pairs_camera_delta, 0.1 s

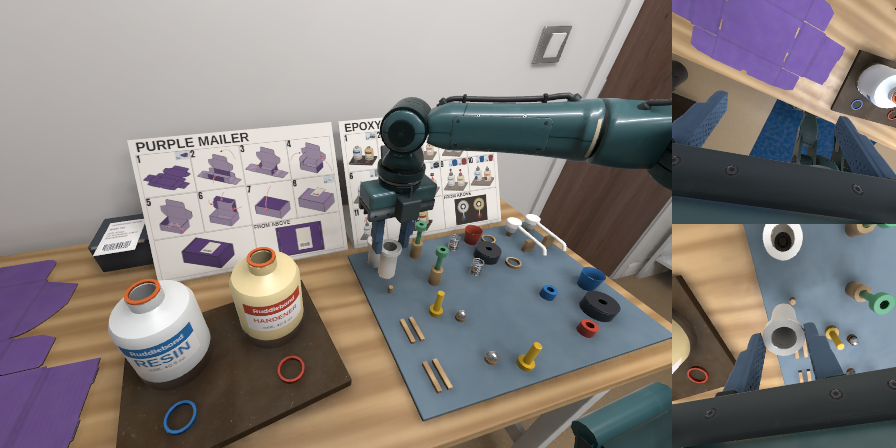R 96 33 534, 0 80 60, 95 -19 25, 41. L -542 -26 146, 0 81 59, 88 -28 38, 110. Base. Head -19 36. Camera 489, 0 -80 -59

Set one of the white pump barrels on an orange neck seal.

R: position x=-31 y=-23 z=-33 rotation rx=-0.5 ry=-1.6 rz=-1.2 grip=-6 | L: position x=+0 y=+0 z=+0 | head pan=+0.1 tilt=+0.0
